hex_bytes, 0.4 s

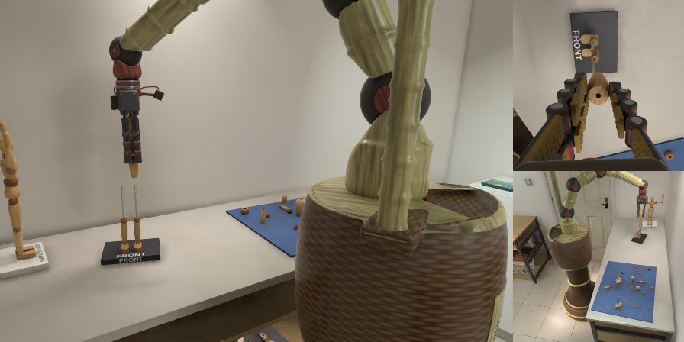R -341 222 1063, 2 100 0, -27 0 96, 25. Base. Camera 1341, 1 24 97, 100 -3 0

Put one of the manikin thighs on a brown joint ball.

9327A483D800800800FFF800800800
